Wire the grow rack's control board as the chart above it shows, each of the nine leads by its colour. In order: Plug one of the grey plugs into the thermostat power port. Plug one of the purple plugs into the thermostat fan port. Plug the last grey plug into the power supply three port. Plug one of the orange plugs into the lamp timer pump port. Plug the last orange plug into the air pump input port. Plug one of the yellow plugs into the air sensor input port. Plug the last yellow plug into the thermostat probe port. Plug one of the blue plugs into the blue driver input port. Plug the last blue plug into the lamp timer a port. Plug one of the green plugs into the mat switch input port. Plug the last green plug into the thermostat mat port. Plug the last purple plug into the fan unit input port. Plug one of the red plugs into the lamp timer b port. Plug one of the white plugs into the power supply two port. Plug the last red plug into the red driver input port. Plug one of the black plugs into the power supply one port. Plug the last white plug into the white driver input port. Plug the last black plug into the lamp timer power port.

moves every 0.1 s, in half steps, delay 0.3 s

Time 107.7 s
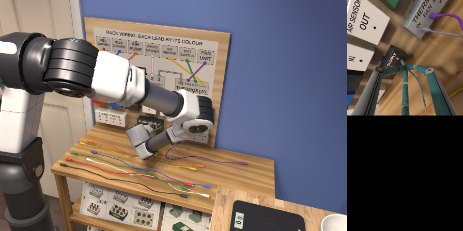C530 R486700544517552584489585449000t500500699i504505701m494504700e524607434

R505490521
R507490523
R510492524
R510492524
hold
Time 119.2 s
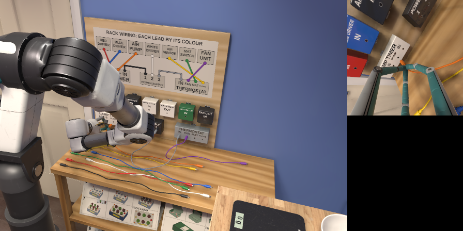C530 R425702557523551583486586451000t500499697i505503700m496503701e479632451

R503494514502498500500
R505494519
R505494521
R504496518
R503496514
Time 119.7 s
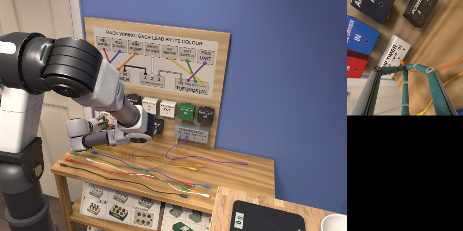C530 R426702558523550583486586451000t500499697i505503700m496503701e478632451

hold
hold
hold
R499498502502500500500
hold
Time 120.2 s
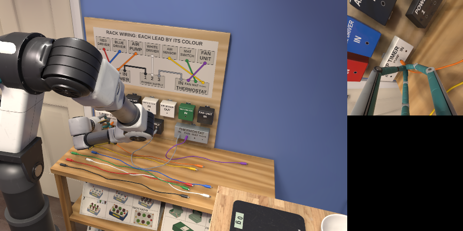C530 R427701561523550583486586451000t500499697i505503700m496504701e478631453

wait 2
R503496505
R507494511e504490509
R508492517
R509492521
R509492522t500524489i464478478m536477478
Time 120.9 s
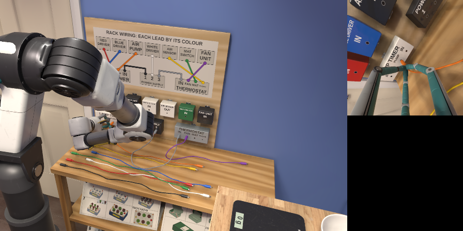C530 R427701561523550584486587452000t500499697i505503700m496504701e478631453

R510492524t500519492i470482483m530481483
R512494524t500518493i471482484m529481484
Rt500519492i470481483m530480482
Rt500520492i468480482m531479482
Rt500520491i467479481m532478481
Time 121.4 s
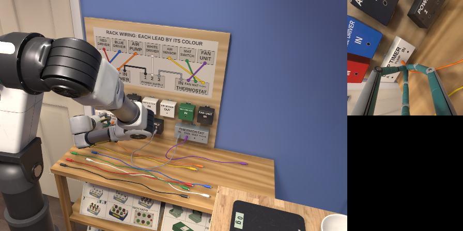C530 R427700563522550583487586451000t500500697i505504700m496505701e478629454

Rt500521490i466478480m534477480
hold
R506494509t500510495i477485487m522484487
R505494505t500489501i500498496m499497496
R504494501t500474503i517507499m483506499
R503494493t500475503i520509500m479508500
R495492481m482509502
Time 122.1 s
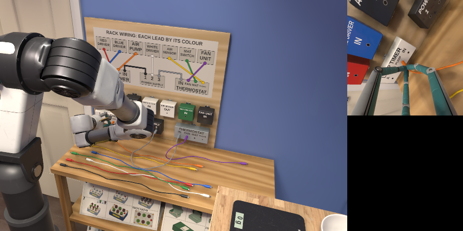C530 R428700564522551583486586451000t500500697i505505700m496506700e478629454

R488486468i506504501m493504501
R484474459
R481464447i499500500
R478448431
R482440422500502500500
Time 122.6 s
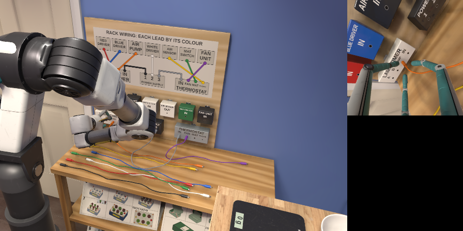C530 R428699561523550584486587452042t500473700i524514700m476514700e480629453

R516454426498514500500
R560476441497530503500e527504473
R601494448495544505500e528506471
R622498449496552507500
R635500444494556508500
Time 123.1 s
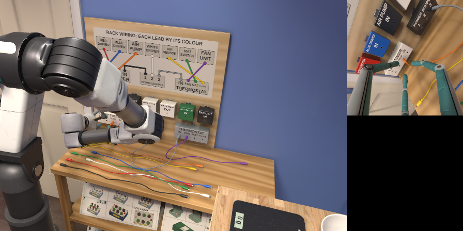C530 R427689547526551582484586452041t500473700i523514699m476514700e486630449

R637498443494558508500
R639500443493558506500
R637500445493560506500
R638498447493558506500
R640500447491558506500e536492471
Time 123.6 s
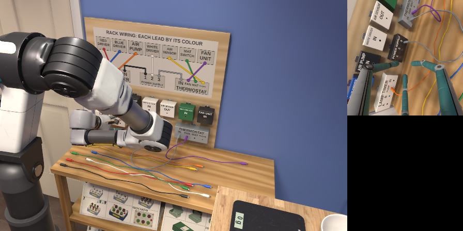C530 R457689534551557564461582459041t500473700i523514699m476514700e493632441

R641500444493556506500e541488472
R643502444494556508500
R641504444493552506500
R640508447493546506500
R631514453495538505500
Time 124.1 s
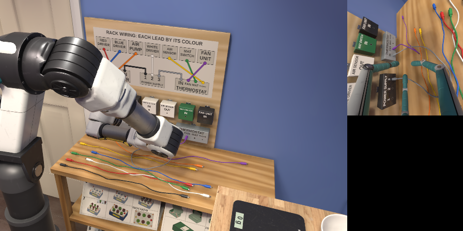C530 R489690521570563534442578476041t500473700i523514699m476514700e501631433

R618520462497530503500
R592532479499520502500
R568540492
R542536505500504500500
R526526506
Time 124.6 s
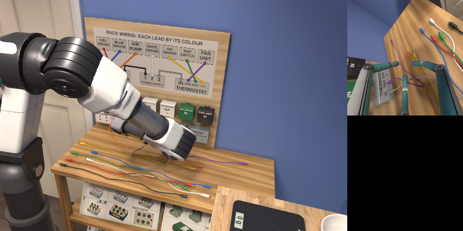C530 R519694509574567509434574492041t500473700i523514699m476514700e510628426

hold
R502504501
hold
hold
R498496499
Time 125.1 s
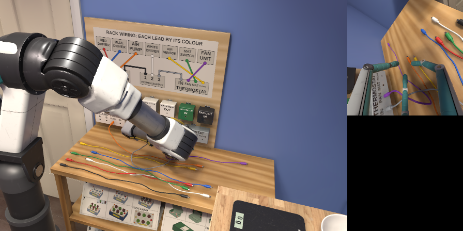C530 R528701510574567507433574494041t500473700i523514699m476514700e510627425

R498496499500502500500
R497496503500508500500
R494496512500518500500
R490496519500530500500
R487496524500538500500
R487494524500538500500
R489494521500534498500
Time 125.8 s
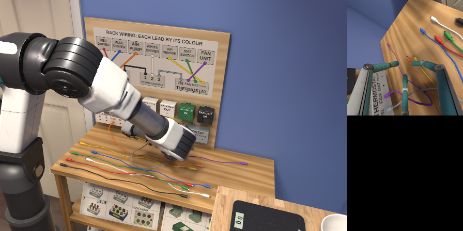C530 R527701510574567505433574496041t500473700i523514699m476514700e509628427

R493494514500524498500
R496496507500516500500
R497496503500508500500
Rm500499499
hold
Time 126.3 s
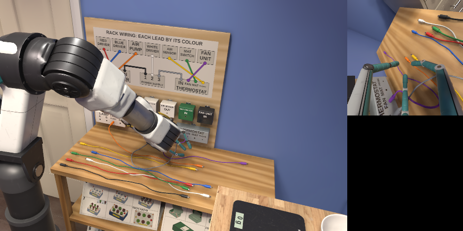C530 R525701514573567484435574514041t500473700i523514699m476514700e497630440

hold
hold
R521524493502500500500t500506500i496497500m503498501
R544552488
R560576484t500506500i496497500m504498500
R556580485t500506500i496498500m505497500
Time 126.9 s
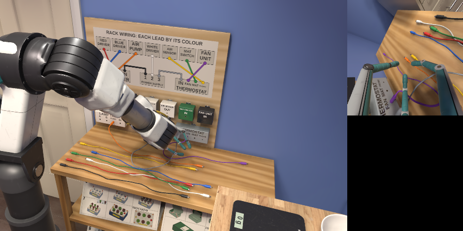C530 R525700514572567482435574516040t500473700i523514699m477513699e495630442

R537570489t500506500i496498500m505498500
R521552491t500506500i496498500m505498500
R507530494t500506500i496498500m505498500
R501514496t500506500i496498500m505498500
Rt500506500i496499500m505498500
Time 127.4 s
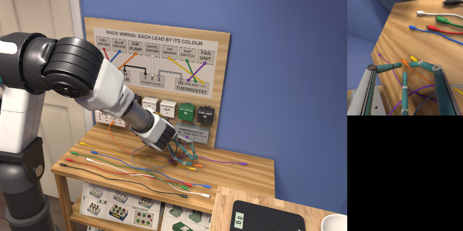C530 R536715512572567481435574517024t500484700i517510699m483509700e493631442

Rt500506499i496499500m505499500
R497502497t500506500i496500501m505499501
Rt500505500i496500501m505499500
Rt500499500i496500501m505499500
Ri495499500m506498499
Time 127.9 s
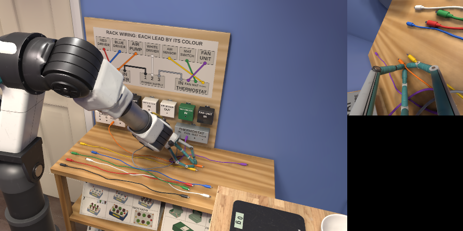C530 R537719512572567482435574517007t500493700i511504699m490504699e492632442

R500498498i495498500
R500492498i494499500m506498500
R500486498i494499500
R497476497i493498499m508498499
R493464497t500504499i492497497m508497497
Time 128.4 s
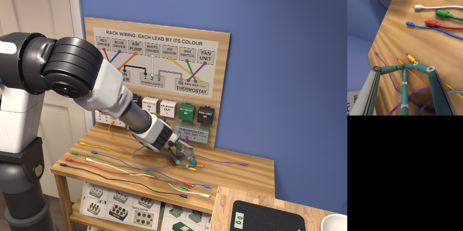C530 R536719512572567482435574517001t500493700i507502700m494502700e492632442

R490454500t500511496i484492492m516492492
R490448500t500517493i477488488m524488488e526486496
R490448500t500518492i475488487m525487487
R492462500t500517493
R494480499
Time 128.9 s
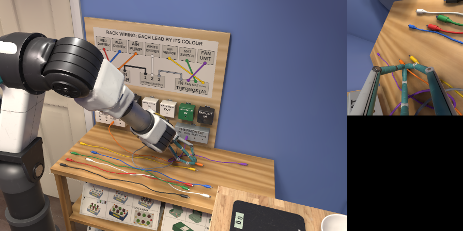C530 R536715511572567482435574517000t500493700i506502701m494501701e495631440

hold
hold
hold
R486488475502494500500t500519492i472485485m529485484
R472478449501486498500t500527487i462480477m538479476
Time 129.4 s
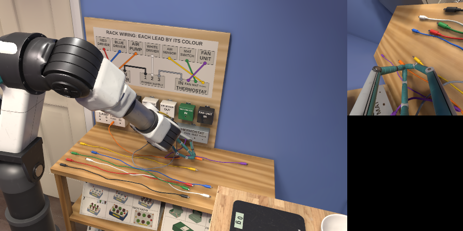C530 R535708512572567482435574517000t500496698i505501700m495501701e498629440

R455464414501474498500t500528487i461479476m540479475
R441452390501466496500t500528487m540478475
R427446380501460496500m540478475
R414446380501458496500i461478475
R396448399501456496500
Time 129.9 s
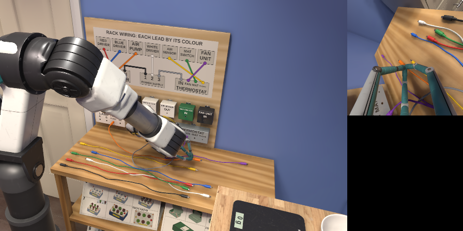C530 R532706507573567486435574514000t500497698i505502700m495501701e504630431

R379452422501454496500
R362460454501454494500
R353468479501454494500
R350474500501456494500e462528523
R350476510501458496500
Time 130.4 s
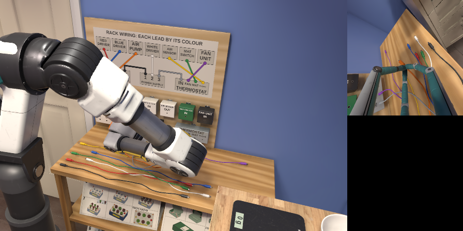C530 R512694484575565514436576492000t500498697i505502700m495502701e516628408

R351476514501458496500e445536529
R354476516501458496500e438542517
R358474523501454496500e432548498
R365470538503452497500e428550480
R385462562503448495500e440540471
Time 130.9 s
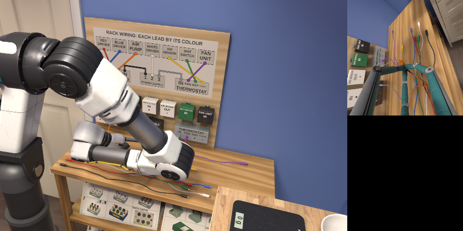C530 R483688484569562537444578474000t500498697i504502700m495502701e507635411

R409454587503446495500e470518495
R444450612503446495500
R471450630503450497500
R496460641503458497500
R509470644503464497500
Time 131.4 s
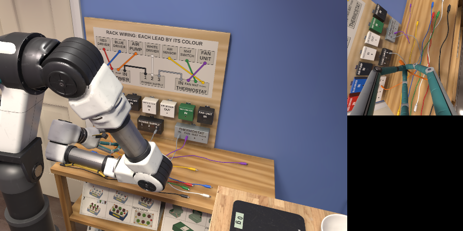C530 R451681496551560562461580455000t500498697i504502700m495502701e492644410

R518482640501472498500
R524492630502480500500
R524500613502488500500
R522504595500492500500
R517502572500494500500
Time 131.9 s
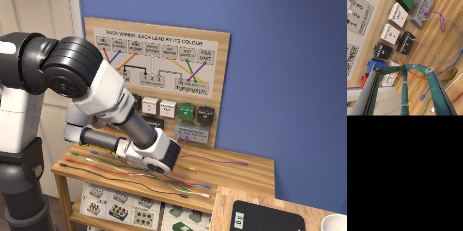C530 R447673527532557576479582447000t500498697i504502700m495502701e499637424

R514500552500494502500
R506500527
hold
hold
R498496499
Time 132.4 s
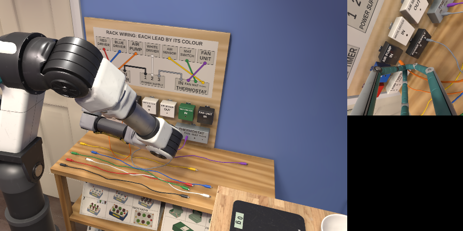C530 R451674547527557578482582446000t500498697i504502700m495502701e500632433

hold
R498496500
R502492508494500501500
R504488518490498502500
R505486523488496503500
R505488521490496502500
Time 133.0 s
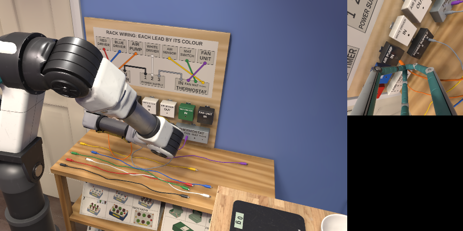C530 R452674549525557578482582446000t500498697i504502700m495502701e501631433

R504492518
R503494514
hold
hold
hold
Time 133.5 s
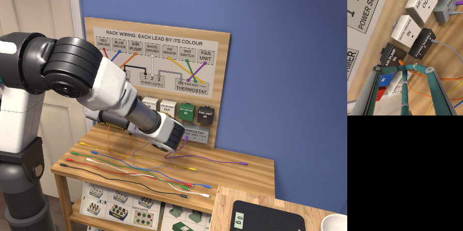C530 R453672554523562575482578440000t500498697i504503700m496502701e502629437

R500498502
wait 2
R502494508
R505492511
R505492511
Rt500525488
hold
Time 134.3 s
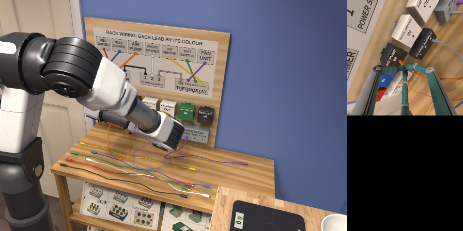C530 R453672555522563575482578440000t500499697i504503700m496503701e501628438

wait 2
R505496511
R506494515
R507494519
R509494521
R511494522
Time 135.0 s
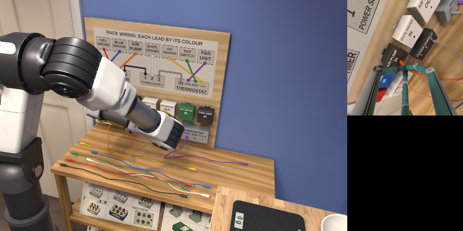C530 R454672555522563574482578440000t500499697i504504700m496503701e501628438

R512494524
hold
R507494519
Ri461474475
hold
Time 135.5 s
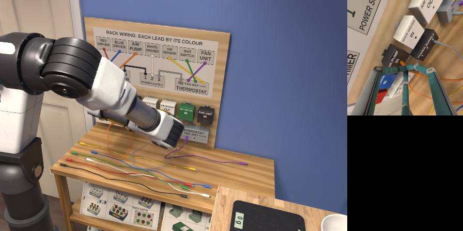C530 R454671557522563574482577439000t500501696i504506700m496505701e501627439

hold
R507494513t500518491i466476479m535477478
R506494509t500500498i486488490m514488490
R503494503t500479502i510502497m490503497
R500494498t500473503i519507499m481508499
R494488485t500477504i521510501m479510501
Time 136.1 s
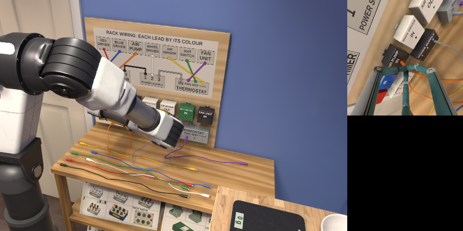C530 R454671557522564574482577439000t500501696i504506700m496506701e501627440

R489486470i513507502m487507502
R486474456i504502501m497502501
R481464447i499500500m501499500
R476448432
R477442421500504500500
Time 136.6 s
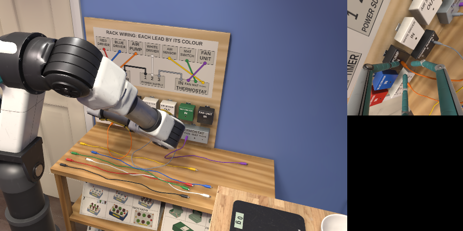C530 R454670556523563575482578440042t500474700i524514699m476514699e502627438

R503466425500516500500
R537502438498532500500
R565534446498548500500
R581546444498558500500
R589552440498562500500
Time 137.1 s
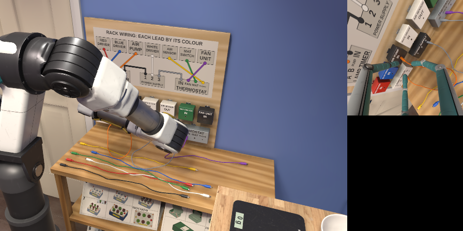C530 R451661541524562574480578441041t500473700i523514699m477513700e504628434

R593552439498564500500
R593552439499564502500
R593552439499564502500
R595552439498564500500
R597552440498564500500
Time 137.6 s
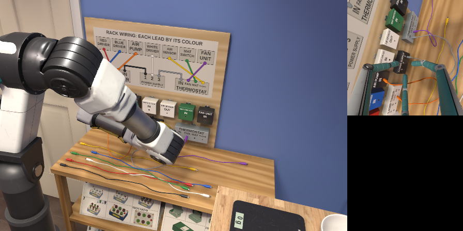C530 R468669530548564560459577451041t500473700i523514699m477513700e501634427

R602556437498564500500
R606558436499560502500
R605560440499552502500
R597558451498540500500
R580556471498526500500
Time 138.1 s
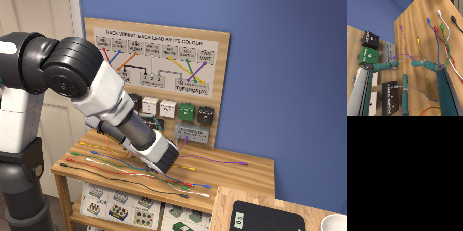C530 R492681515569565530440576475041t500473700i523514699m477513700e497639422

R561552488500514500500
R539542499500506500500
R525528502
R511514504
hold
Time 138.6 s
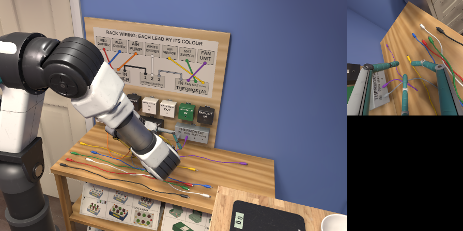C530 R515696503574567505433575495041t500473700i523514699m477513700e498640417

hold
hold
R517522504t500503500i498499500m503499500
R535550508500502500500t500506500i497498500m505498500
R548574511i497498500m504498500
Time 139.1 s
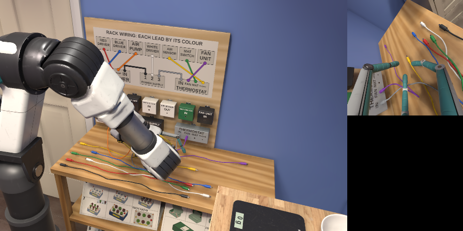C530 R518701503574567504434575496041t500473700i523514699m477513700e498639417

R545580510t500506500i497498501m504497500
R532568507t500505500i497498501m504497500
R517550502t500505500i496498500m504497500
R504528501502500501500t500505500i495497500m504497500
R500514500t500505500i495497500m504498500
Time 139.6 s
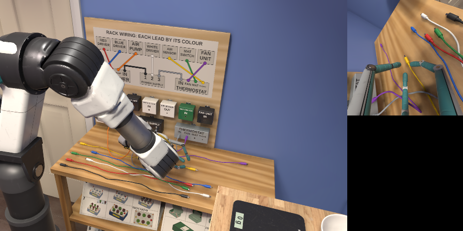C530 R525712505575567503434575497031t500480700i520512699m481511700e497640419

Rt500505500i495498500m504498500
R500504498t500505500i495499500m504499500
Rt500505500i495499500m504499500
Rt500505500i496500501m504499501
Rt500505500i496500501m504499501
